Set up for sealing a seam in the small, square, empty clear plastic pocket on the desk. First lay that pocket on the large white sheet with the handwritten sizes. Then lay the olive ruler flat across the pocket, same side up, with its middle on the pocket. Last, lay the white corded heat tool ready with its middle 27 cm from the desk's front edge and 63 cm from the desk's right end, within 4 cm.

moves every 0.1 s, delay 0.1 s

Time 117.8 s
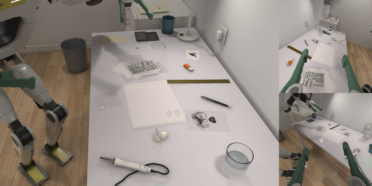C539 R416605396563545563576477440124e302605337 L500608514531541414407496464124e431615624

hold
R500497500 L500497500
R500489500e499489500 L500489500e502494499
R500480500e498479500 L500480500e503486498
R500476500e498474501 L500476500e503481499
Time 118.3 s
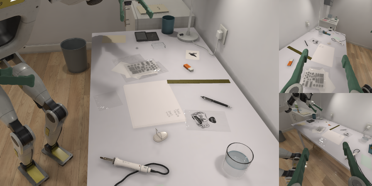C539 R416600396563545563576477440124e302600337 L500603514531541414407496464124e432612624

R500478500e499476501 L500478500500500500500e502481499
R500482500e498479502 L500483500e500483499
R500491500e498487501 L500491500e500490499
Le501497499
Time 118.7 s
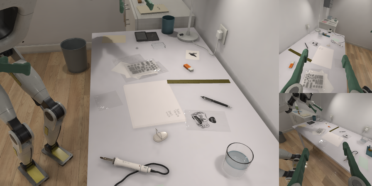C539 R416593396563545563576477440124e302591337 L500596514531541414407496464124e432605623

hold
L500499500500500500500
hold
R500500500500500500496 L500500500
R502502502501502501500
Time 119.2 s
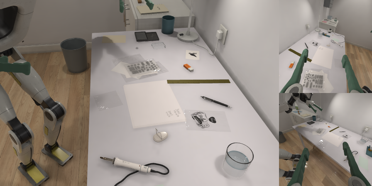C539 R416593396563545563576477440124e302591337 L499596514531541414407496464124e432605623

R505506505503504503488
R508512510506507505500
R511516514509510507492
R513518516510511508500
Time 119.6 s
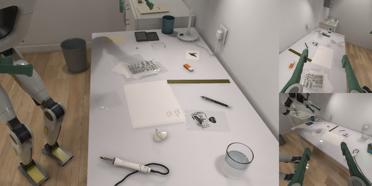C539 R418597399565545561573486433109e303596339 L500596514531541414407496464124e432605623

R514520516510512509491
R514520517510512509500
R513520517510512509491
R513520517510512509500
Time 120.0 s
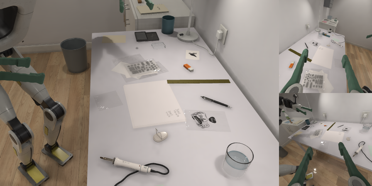C539 R423604405569545557562503422096e307601341 L500596514531541414407496464124e432605623

R513520517510513509491
R514520516510513509500
R514520516510512509491
R513520517510512509500
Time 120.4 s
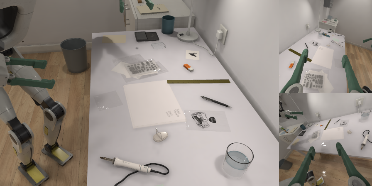C539 R429613412573547551545523414080e314609345 L499596514531541414407496464124e432605623

R513520517510512509491
R513520517510512509500
R513520517510512509491
R514520517510513509500
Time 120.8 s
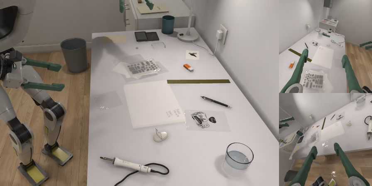C539 R436622421574550544522544413061e324618352 L499596514531541414407496464124e432605623

R514520516510513509491
R513521516509512509500
R513521517509512510491
R513520517510512510500
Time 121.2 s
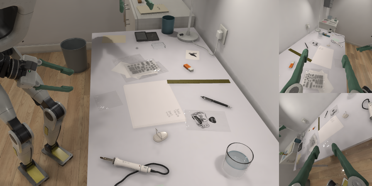C539 R442631428575554538500558418045e333624359 L499596514531541414407496464124e432605623

R513520517510512509491
R513521517510512509500
R513520517510513509491
R513520517510513509500
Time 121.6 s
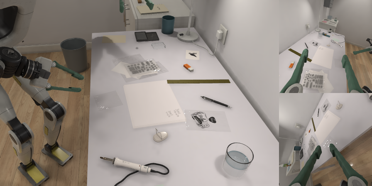C539 R447640435573559534477568430028e342630367 L499596514531541414407496464124e432605623

R513520517510512509491
R513520517510512509500
R513521517510512509493
R513521517510512509500
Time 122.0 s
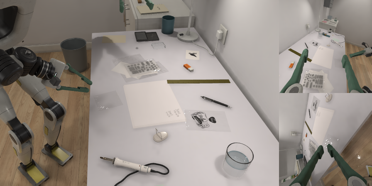C539 R453649443570564530456573447012e349634377 L500596514531541414407496464124e432605623

R513522517510512509493
R514523516509512508500
R514524514508511508500
R514525512506508506500
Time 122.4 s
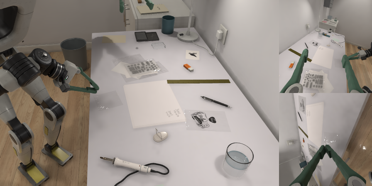C539 R458658449567569528440572465000e352637385 L500596514531541414407496464124e432605623

R514526510
R512524507
R509518505
R505510502
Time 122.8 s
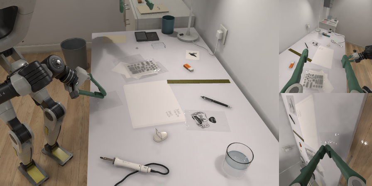C539 R464669454565571527434570473000e354639391 L500596514531541414407496464124e432605623

R502503500
hold
R500500500
hold
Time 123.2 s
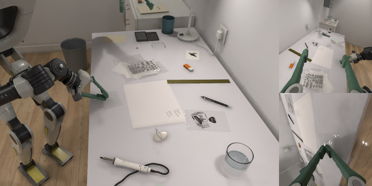C539 R465671454565571527434570473000e353639391 L499596514531541414407496464124e432605623

R500502500
R500504500
R500505500
R500505500
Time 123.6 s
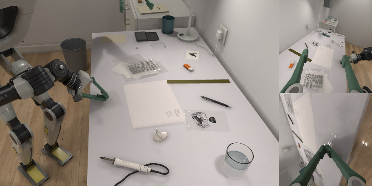C539 R465673454565571527434570473000e353640391 L499596514531541414407496464124e432605623

R500506500
R500506500
R500506500
R500506500
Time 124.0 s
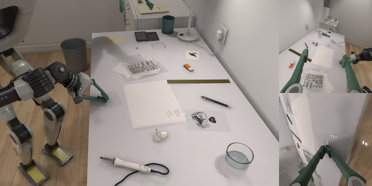C539 R466675454565571527435571473000e352640391 L499596514531541414407496464124e432605623

R500500500
hold
hold
hold
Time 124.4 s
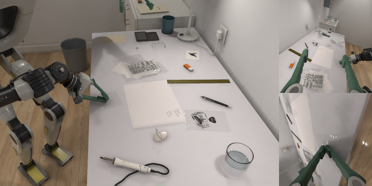C539 R466674454565571527434571473000e352640391 L500596514531541414407496464124e432605623

hold
hold
hold
R495501498
R487502495
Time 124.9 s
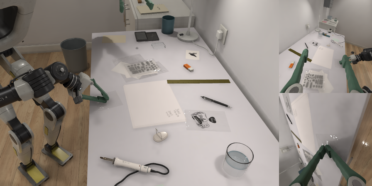C539 R465674454565571527435571473000e352640391 L500596514531541414407496464124e432605623

R481504492
R478504491
R477505491
R478505491
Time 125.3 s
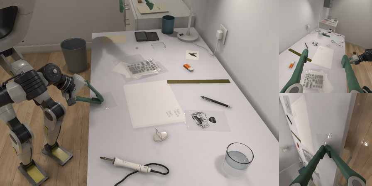C539 R458674451566570527435571473000e344642386 L499596514531541414407496464124e432605623

R480504492
R485504493
R491503496
R496503498
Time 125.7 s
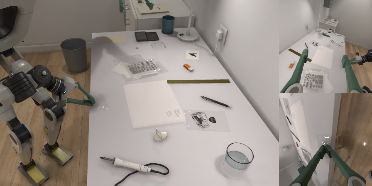C539 R451674448566570527435571473000e339642384 L499596514531541414407496464124e432605623

hold
hold
R497494498502500497510
R493486496503500493516
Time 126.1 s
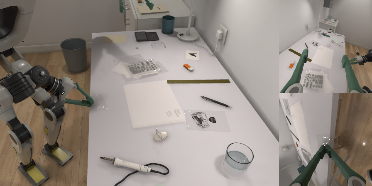C539 R450674448566570527435571473000e338642383 L499596514531541414407496464124e432605623

R486486493504500491500
R479492491504500490519
R475498489504500490500
R476502489504500490500
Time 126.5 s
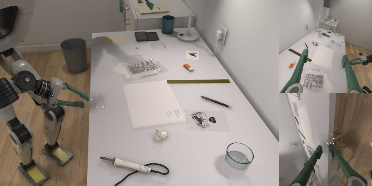C539 R442670444575558531446581478024e318643379 L499596514531541414407496464124e432605623

R482510491504500490500
R490519495504500489500
R502521500503500491500
R511517504503501493503
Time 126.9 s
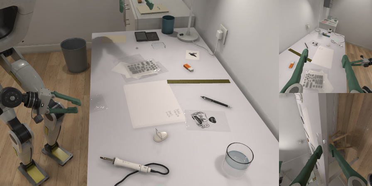C539 R437676442582546535458589482024e304644381 L499596514531541414407496464124e432605623

R515509506
R513504506
R509500503
hold
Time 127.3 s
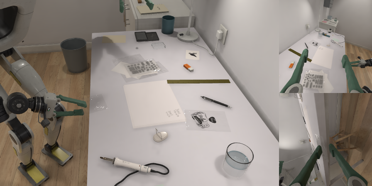C539 R443679444584543535460591484027e307646385 L500596514531541414407496464124e432605623

R500500500
R500500500500500500473
R500500500
hold
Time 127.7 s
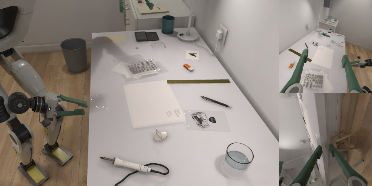C539 R443679444584543535460590484020e307646385 L500596514531541414407496464124e432605623

hold
hold
hold
hold
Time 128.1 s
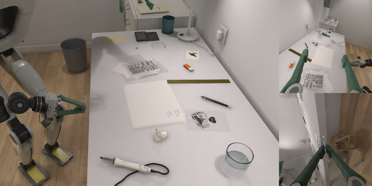C539 R443679444584543535461591484001e307646385 L499596514531541414407496464124e432605623

hold
hold
hold
hold
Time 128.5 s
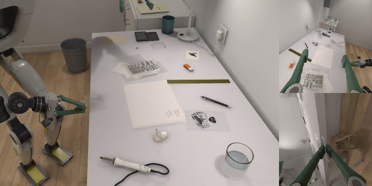C539 R443679444584543535460591484001e307646385 L499596514531541414407496464124e432605623

hold
hold
hold
hold
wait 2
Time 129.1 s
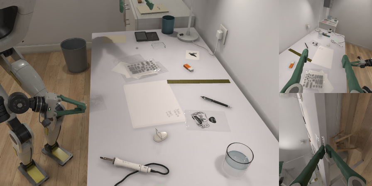C539 R443679444584543535460590484001e307646385 L499596514531541414407496464124e432605623

hold
hold
hold
hold
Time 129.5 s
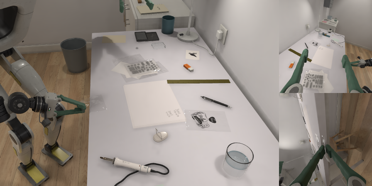C539 R443679444584543535460591484001e307646385 L499596514531541414407496464124e432605623

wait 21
R500489500501500497500
R499476500502500493500
R499468500503500491500
R499465500504500490500
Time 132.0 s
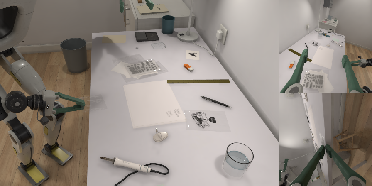C539 R442670444587535535468594487001e304646385 L499596514531541414407496464124e432605623

R500462500504499489500
R501462500504500489500
R507466501504501490500
R514472503504501491500
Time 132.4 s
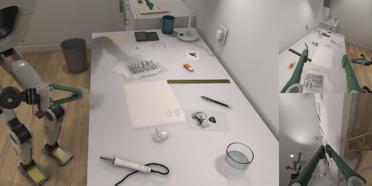C539 R443655444591519537482598493001e302645385 L499596514531541414407496464124e432605623

R525483504502501494500
R533495505501502498500
R536500507500503500500
R536501507500503501500
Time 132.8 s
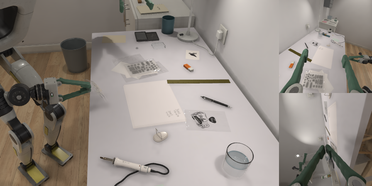C539 R456650446593514535487599495001e313649390 L500596514531541414407496464124e432605623

R535502507500503501500
R535502506500503501500
R535502506499503501500
R535501506499503501500
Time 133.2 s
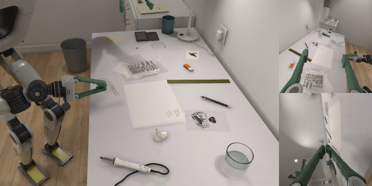C539 R471651449594515531486599495001e327650397 L500596514531541414407496464124e432605623

R535501506500503501500
R535501506500503501500
R535501506500503501500
R535502506500503501500
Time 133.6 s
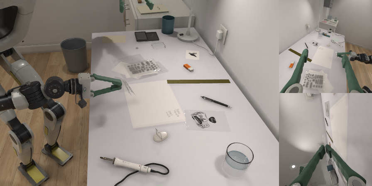C539 R485652451595516528485599496001e338650402 L500596514531541414407496464124e432605623

R535502506499503500500
R535502506499503501500
R532505506500503502500
R528508504499503504500
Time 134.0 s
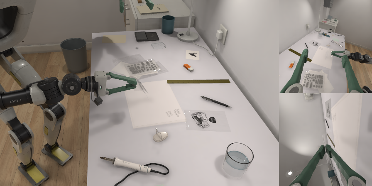C539 R502653455596517523483598496001e355645411 L500596514531541414407496464124e432605623

R515515502498502510500
R503519500497501515500
R493523498496500518500
R489524498496500518500
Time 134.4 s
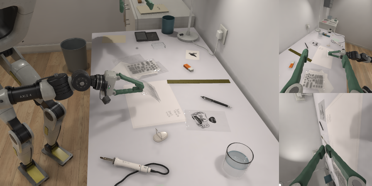C539 R504661455591536521465593492001e361642413 L499596514531541414407496464124e432605623

R486526497496500517500
R485524497496500516500
R488518497497500512500
R492512498498500508500
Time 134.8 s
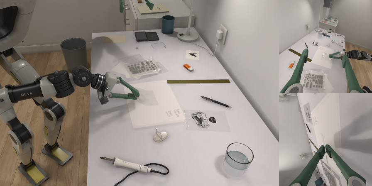C539 R499670454581556518446583487001e362642412 L500596514531541414407496464124e432605623

R496506498
hold
R500500500
hold
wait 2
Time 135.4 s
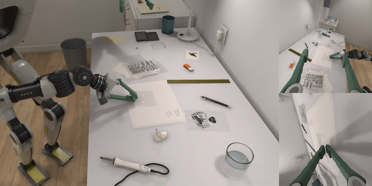C539 R498672453579558518443581487001e362641413 L500596514531541414407496464124e432605623

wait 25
R500500500500500501513
hold
R500500500500500500500
hold
R500500500500500503503
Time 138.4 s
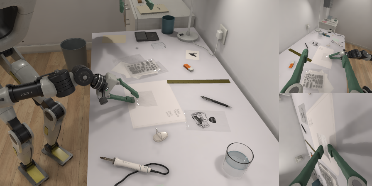C539 R498672453579559518443581487015e363641413 L500596514531541414407496464124e432605623

R501499500499500508500
R502500500497500512505
R503500501497500516500e529481512
R501500501497500514500e529479506
